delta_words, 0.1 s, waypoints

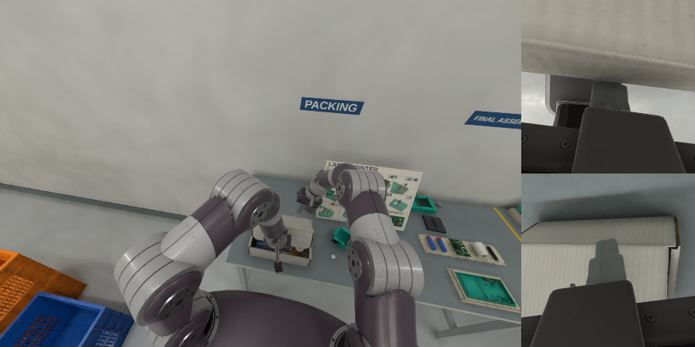R 176 735 502, -29 95 6, 94 30 -17, 0. L 74 744 323, 15 97 17, 97 -12 -19, 0. Base. Camera 865, 0 71 71, 100 0 0

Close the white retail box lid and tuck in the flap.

R right 13 up 51 near 52 tipaway 0 L right 0 tipleft 1 B500501500
